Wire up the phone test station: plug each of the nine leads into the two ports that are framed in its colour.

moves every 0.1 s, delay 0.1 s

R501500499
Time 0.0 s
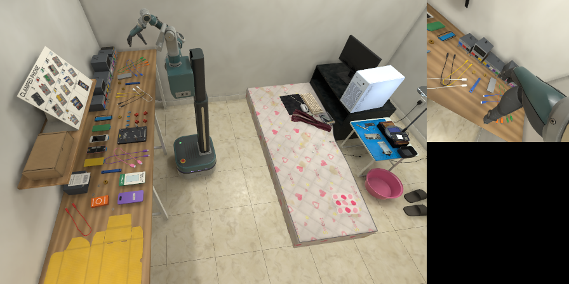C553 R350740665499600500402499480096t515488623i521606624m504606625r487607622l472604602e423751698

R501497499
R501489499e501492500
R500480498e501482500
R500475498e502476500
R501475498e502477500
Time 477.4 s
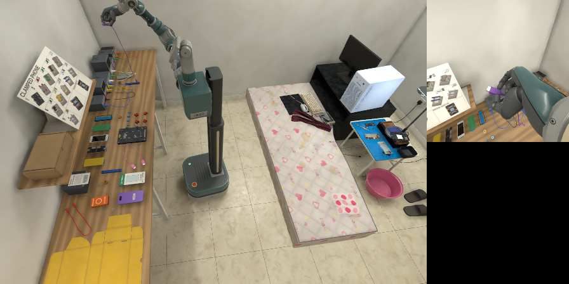C553 R334672604454572448421494561005t517533607i518560608m506545563r489544555l478542551e418707634

B494446501
B494446500
B493446500
B493446500
B493446501
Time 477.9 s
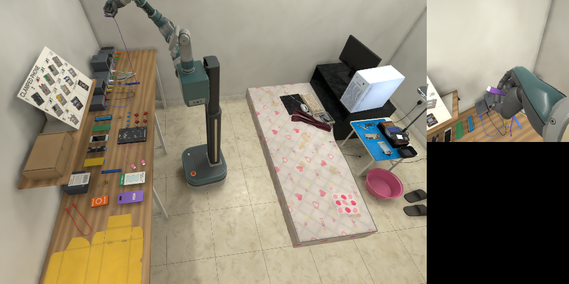C553 R330672632454572448421494561005t517533607i518560608m506545563r489544555l478542551e414707662

B494446500
B493446500
B493447500
B493447501
B494448500
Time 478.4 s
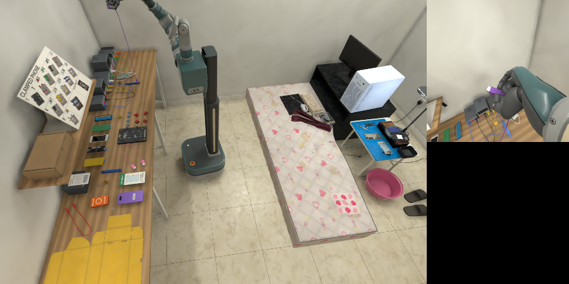C553 R326672659454572448421494561005t517533607i518560608m506545563r489544555l478542551e411707689

B494449500
B494450500
B493450500
B494451500
B494453500
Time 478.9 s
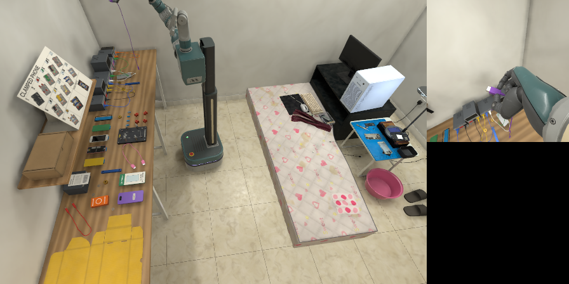C553 R323672685454572448421494561005t517533607i518560608m506545563r489544555l478542551e407707715

B494454500
B494455500
B495457500
B495459500
B495460501
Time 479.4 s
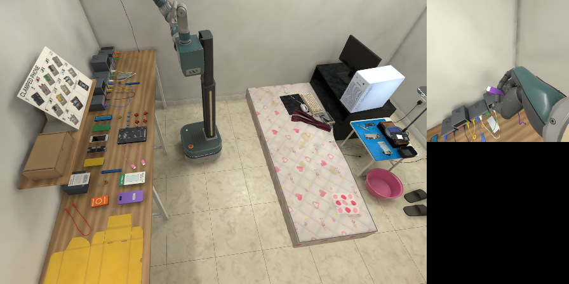C553 R320672708454572448421494561005t517533607i518560608m506545563r489544555l478542551e404707738

B495461501
B496463500
B496466500
B496468500
B496470500
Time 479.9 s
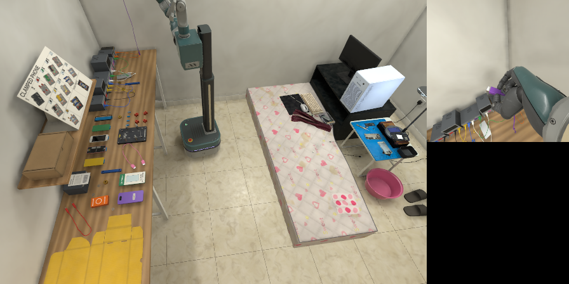C553 R317672726454572448421494561005t517533607i518560608m506545563r489544555l478542551e401707756

B496472500
B497474500
B497476500
B497478500
B497481500
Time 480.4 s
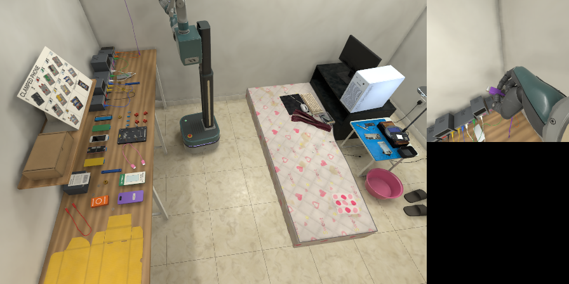C553 R315672739454572448421494561005t517533607i518560608m506545563r489544555l478542551e400707769

B498484500
B499486500
B499488500
B499491500
B499493500
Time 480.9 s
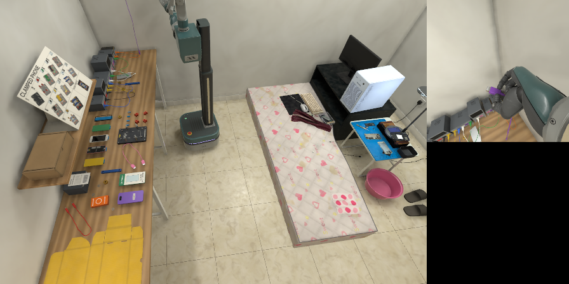C553 R314672746454572448421494561005t517533607i518560608m506545563r489544555l478542551e399707776

hold
hold
hold
hold
hold
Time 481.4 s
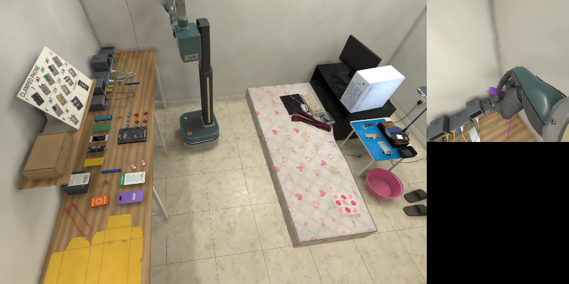C553 R314672746454572448421494561005t517533607i518560608m506545563r489544555l478542551e398707777

hold
hold
hold
R506505498
R511512497
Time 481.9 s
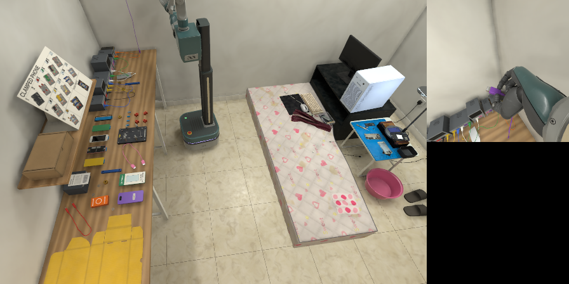C553 R315674746454572448421494561005t517533607i518560608m506545563r489544555l478542551e399708777

R515520496
R516526495
R514532492
R509534490500501500500
R503533486
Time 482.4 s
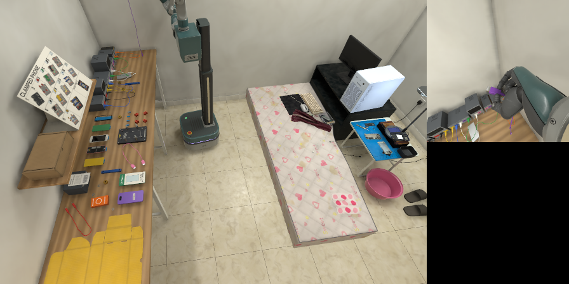C553 R321689743453572448422494562005t517533607i518560608m506545563r489544555l478542551e404720781

R499530482501501500500
R497529476501502499500
R497528470501503499500t502510495
R498528466502505498500
R498527462502505498500
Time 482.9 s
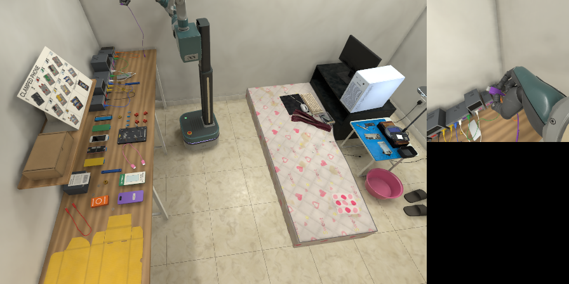C553 R319702731452573452425493565005t518533607i518560608m506545563r489544555l478542551e406723782

R498528460502506498500
R498531459502506498500
R498534459503507497500
R499536458503507497500e479479489
R500538457502507497500e476475485
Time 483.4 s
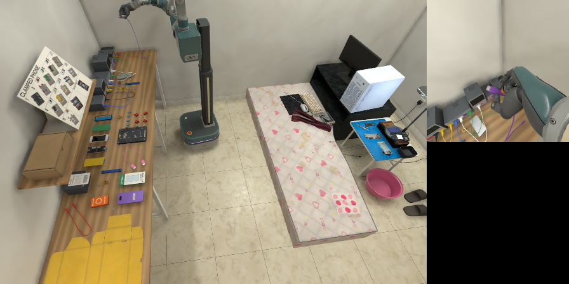C553 R317721709449577462433493574005t518533607i518560608m506545563r489544555l478542551e396715778

R500538457502507498500
R500541456502507497500
R499541456502508497500
R499542458502508497500
R498543461502508497500
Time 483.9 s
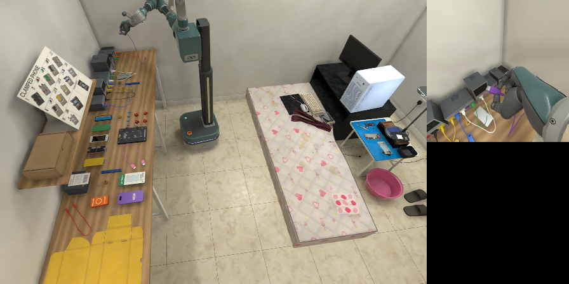C553 R316740690448580471442493581005t518533607i518560608m506545563r489544555l478542551e377702762

R497545463502508497500
R495546465502508497500e461500451
R494547466502508497500e464506450
R494547467502508497500e468512450
R494548467502508497500
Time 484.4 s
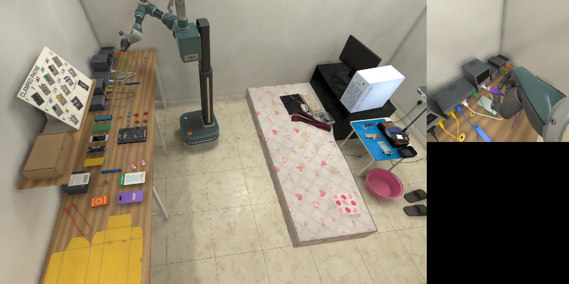C553 R312764673449584481454492588005t518533607i518560608m506545563r489544555l478542551e357703736

R493547469502508497500
R491546473501508497500
R488545479501508497500i502490494
R483544488501508496500t501513493i503488493
R479543496501508496500t501515492i503486492
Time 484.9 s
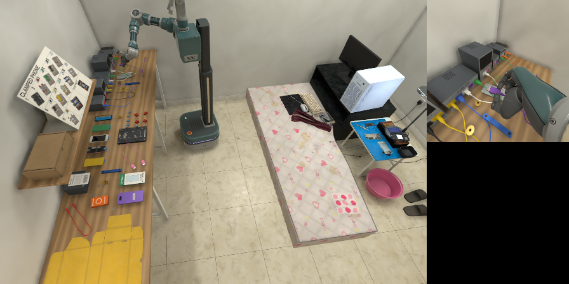C553 R306788661452587491467492594004t518533607i519560608m506545563r489544555l478542551e347717715

R476541503501508497500t501517490i502485490
R474541507501508497500t502518489i501483489
R473540509501508497500t503520488i500482488
R473540510501508497500
R476535509500507498500
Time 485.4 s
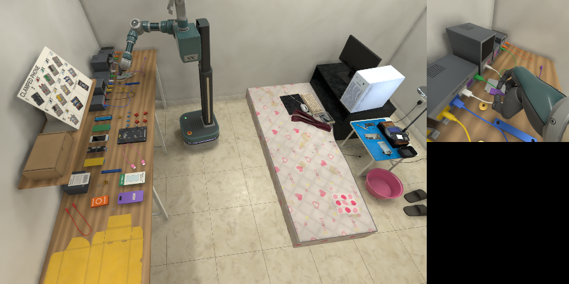C553 R292810665457590500481491598004t517534607i518560608m506545563r489544555l478542551e345730707

R480530507500506498500i504482487
R486521505500504499500
R491513503501503499500
R496505501t502520488i503482489
R499501500t501515491i502486492m500500499l500501499
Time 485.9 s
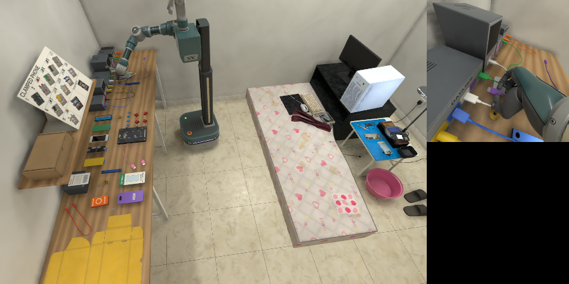C553 R285820668459591504488491599004t518534607i519560608m506545563r489544555l478542551e346738701

Rt501511494i501490495
hold
Rl501500500
hold
hold
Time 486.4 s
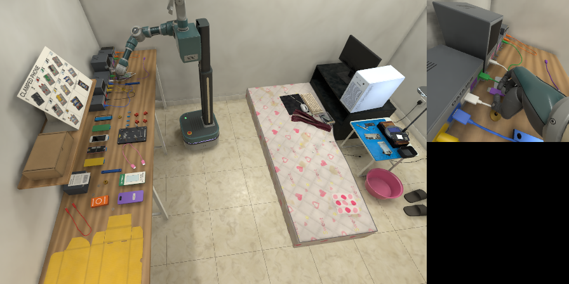C553 R285820668459591503488491599004t517534607i518560608m506545562r489544555l478542550e346738701

hold
R506497500
R511493500
R522487498499497500500
R532482496499493500500
R544478491500487500500
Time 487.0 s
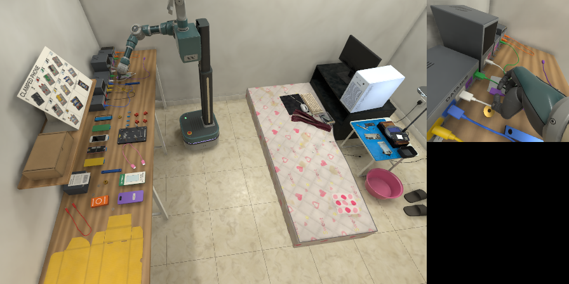C553 R293816667459591500483492598004t517534607i518560608m506545562r489544555l478542550e346734707

R551477485501482500500t501513493i502488494m500500501
R556481480500479500500t502515491i503487492
R557489477500478500500t502517490i503485491
R558501474500478500500t503519489i504483489e499496491
R556511471501478500500t503520488i502481488
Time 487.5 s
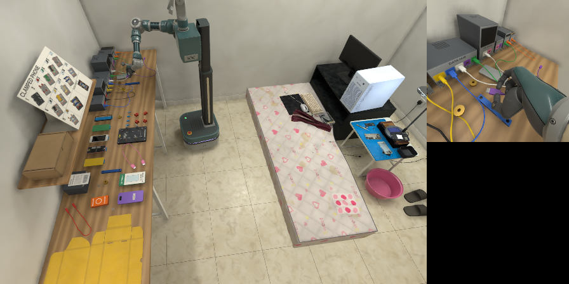C553 R320809657461591486450492586004t517534607i520560609m506545563r489544555l478542550e346727711

R553520472501479499500t503519488i502482488
R547527476500481499500t503518489i504484490
R535530484500486500500t502513493i503488493m500500499
R522530490500492500500t501510494i502490494
R511525495500497500500
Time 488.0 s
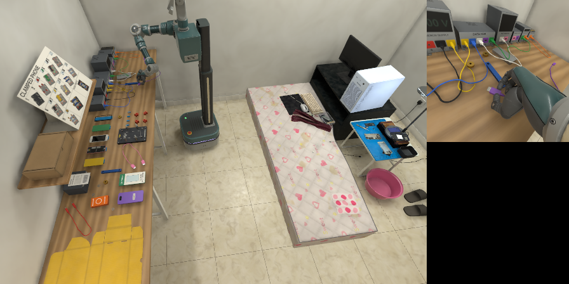C553 R340822646467591476428491568004t518534607i519560609m506545562r489544555l478542550e346736700

R505518498499499500500
R501510499
R500505499
Rt500512494i502490494m500500501
Rt500514492i502488493
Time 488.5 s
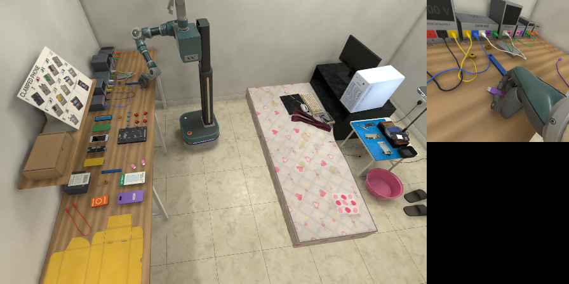C553 R341827645467591475427492568005t518533607i518560608m506545563r489544555l478542550e346740698

Rt501516491i503486492
Rt501518490i503484491
R501500499t501520489i504483490
hold
hold
R501500500i504482489
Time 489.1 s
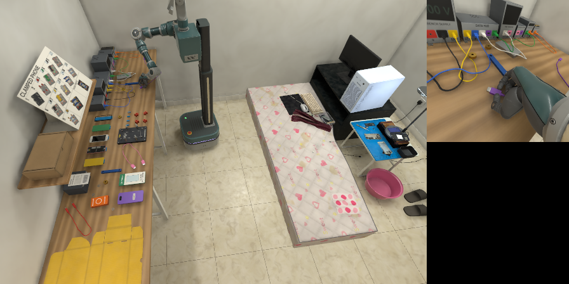C553 R341826645467591475427492568004t518534607i518560608m506545563r489544555l478542550e346740698

hold
R501500499
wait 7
Rt502515491i503486492
Rt500505498i501495498
Rt500499500i499500500
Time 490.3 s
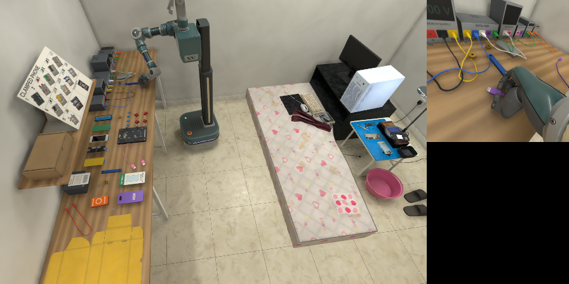C553 R341827645467591475427492568004t518534607i519560608m506545563r489544555l478542550e346740698

Rt500498500i499502500
Rt500497500i499503500
Rt500497500i500503500
Ri499503500m500499502r500499502l500499501
Rm500499506r500499504l501498505
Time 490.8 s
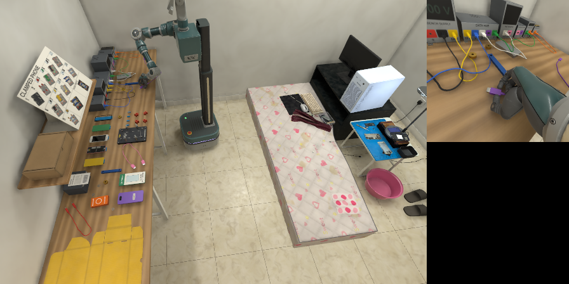C553 R341827645467591475427492568009t518530607i518563608m506545563r489543556l478542550e346740698

Rm500498507r501498507l500498503
Ri500500499m500499507r500499504l501498505
Rt500500499m500500506l500500503
Rr500498504l501500503
Rl500500503
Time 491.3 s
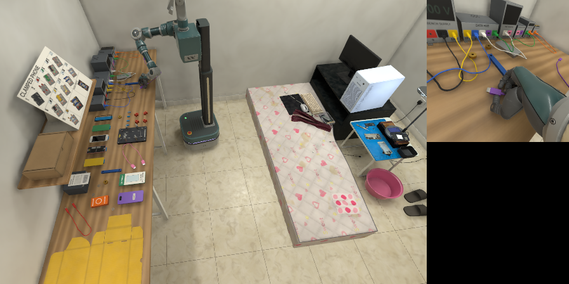C553 R341827645467591475427492568009t518530606i518564608m506543573r490541562l478540556e346740698

R501499500
Rr500500502
R501501500l501500501
R502505501
R502507502
R502506502501500500500
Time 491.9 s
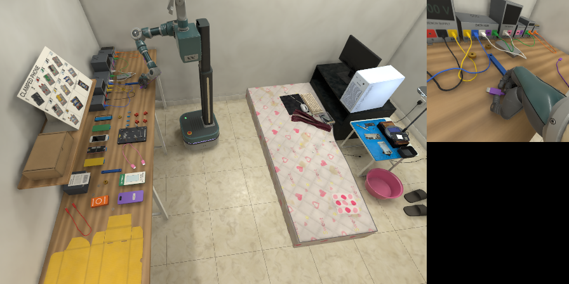C553 R341828645467591475427492568009t518531605i518564608m506544574r490540566l479540559e346740698

R502506502
hold
Rt498504502i501495500
hold
hold
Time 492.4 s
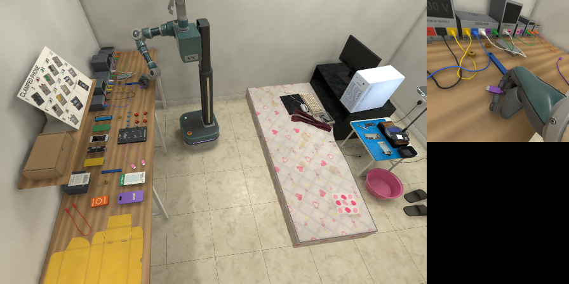C553 R342828645467591475427492568006t520532605i518562608m506544574r490540566l479540559e346741698

Rt498499501
Rt498505498i501494496m500500498r500501498l500500499
Rt499510496i502489494m500500497r500500497l500500497
Rt499512495i502489493m500500497
Rt499512496i502488494m500500497r500500497
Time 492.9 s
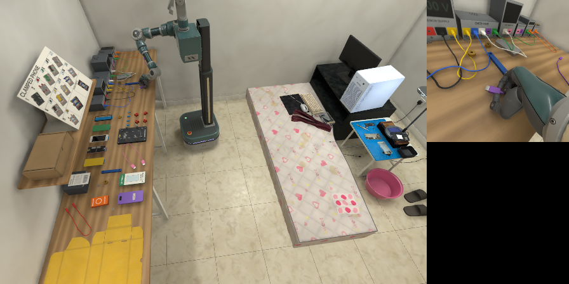C553 R341828645467591475427492568004t520533604i519560607m506544571r490540564l479540557e346741698

Rm500500497r500500497l501501498
Ri502487494m500500497l501501498
Rt499512495m500500497r500500497l501501498
R500503502t500516493i503484491m500500497l500500498
R500501502t500517492i503483490m500500497r500501497l500500498
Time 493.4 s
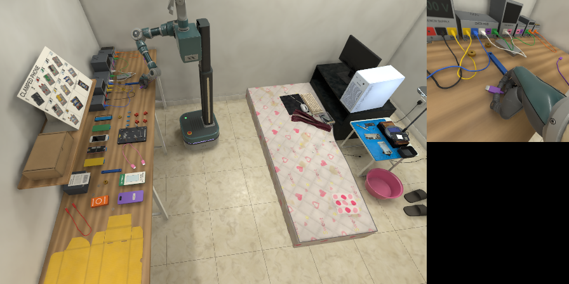C553 R341828645467591475427492568004t520534605i518560608m506544566r490540560l479541554e346741698

R501495502t500518491i504482489m500500497l500500498
R501487501m500501498r500501498l500501498
R497477502500502500500t501517491i502483490m500501498r500501498
R491469506500506500500t501512494i502488494m500501498l500501498
R481465512501511500500t501508496i501492496
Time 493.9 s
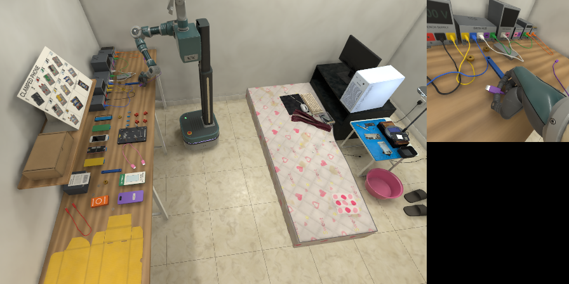C553 R339818648466591477431492572003t518534606i518559608m506545562r490541556l478542551e346735702

R471465518501515500500r499501499
R462470522500519501500
R456478524500522501500r499502500
R451490524500523501500
R447501523500523500500
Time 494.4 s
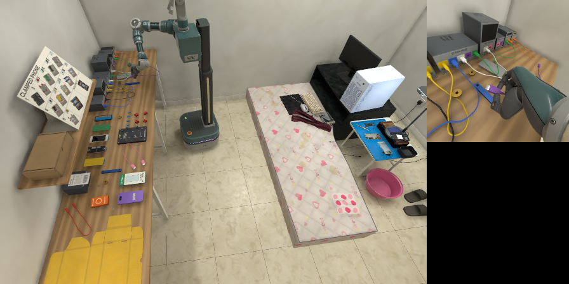C553 R319807659460591490457491590004t519534606i518559608m506545562r490543556l478542550e346727711

R445512520500521500500
R445518515500519501500t501510495i502491495m500500501l500500501
R449522510500515501500t501512494i502489494
R454522506500510501500t502514493i503488493
R464519503500505501500t502515492i503486492
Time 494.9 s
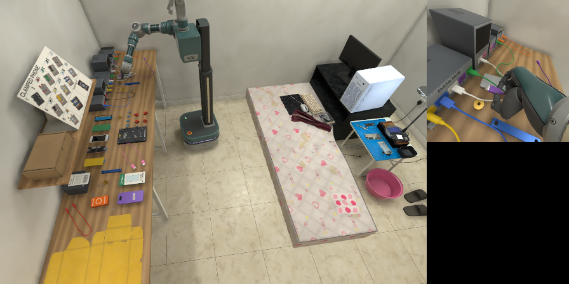C553 R290818668459591503487491599004t519534606i520559608m506545563r489543556l478542551e346735705

R476513500t502517490i503484490
R488508499t501519490i502481488
R496503499
Rt501515492i503485491m500500499r500500499
Rt500511495i502489495l500500499
